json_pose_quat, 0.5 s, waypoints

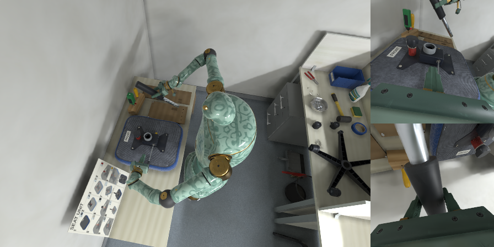R 470 -379 268, 84 16 -53, -11 99 12, 49. L 502 75 168, -14 -92 -38, -99 15 -1, 0. Base. Camera 263 524 1517, -3 -47 -88, -100 -2 4
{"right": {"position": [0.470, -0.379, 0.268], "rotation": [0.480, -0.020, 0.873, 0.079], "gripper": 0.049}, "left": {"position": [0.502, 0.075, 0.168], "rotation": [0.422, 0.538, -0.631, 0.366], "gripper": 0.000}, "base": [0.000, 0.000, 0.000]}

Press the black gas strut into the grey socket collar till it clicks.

{"right": {"position": [0.488, -0.213, 0.385], "rotation": [0.677, -0.068, 0.725, 0.107], "gripper": 0.038}}
